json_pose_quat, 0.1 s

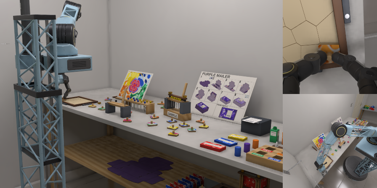R 370 683 38, 2 -2 -100, -98 17 -3, 7, tips 0 -18 175, 30 95 176, 0 13 177, -30 95 176. Camera -823 -1824 583, 61 77 -19, 79 -62 0
{"arm": {"position": [0.370, 0.683, 0.038], "rotation": [0.005, -0.643, 0.766, -0.014], "gripper": 0.007, "thumb": [0.000, -0.018, 0.175], "index": [0.030, 0.095, 0.176], "middle": [0.000, 0.013, 0.177], "ring": [-0.030, 0.095, 0.176]}}

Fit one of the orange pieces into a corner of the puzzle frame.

{"arm": {"position": [0.370, 0.682, 0.036], "rotation": [0.004, -0.643, 0.766, -0.014], "gripper": 0.009, "thumb": [0.000, -0.019, 0.175], "middle": [0.000, 0.014, 0.177]}}
